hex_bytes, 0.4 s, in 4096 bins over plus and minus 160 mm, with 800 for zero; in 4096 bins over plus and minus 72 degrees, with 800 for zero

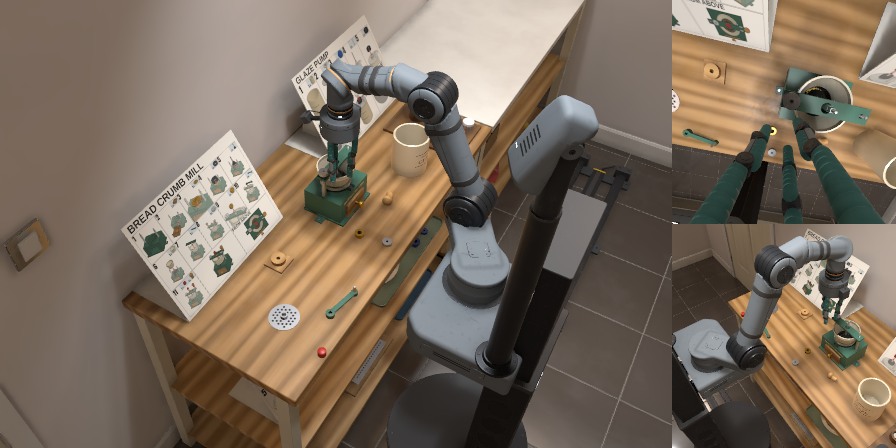R 9 1226 1309, -1 100 1, -40 -1 92, 40. Base. Camera 1423, 0 74 67, 100 0 0

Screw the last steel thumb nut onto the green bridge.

5F24A1A297FF7FE333A2B800800800
